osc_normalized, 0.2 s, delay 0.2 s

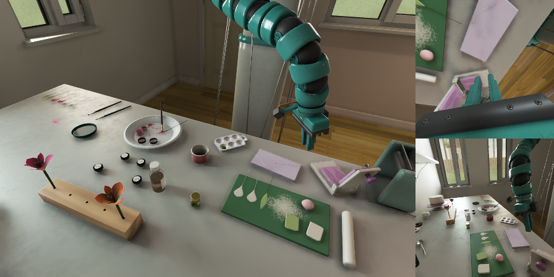R 441 336 109, -16 20 -97, -78 -63 0, 16. Camera 1037 319 519, -69 -39 -61, -50 87 1

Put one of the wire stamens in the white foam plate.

[-0.001, 0.000, -0.084, 0.000, 0.000, 0.000, 0.71]
